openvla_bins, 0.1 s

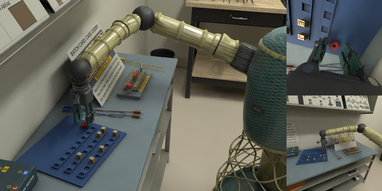R -251 97 1532, 0 85 52, -91 -22 35, 45. Base. Camera 939, 1 -85 -52

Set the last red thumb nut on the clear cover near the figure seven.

128 132 130 128 128 128 102 128 128 128
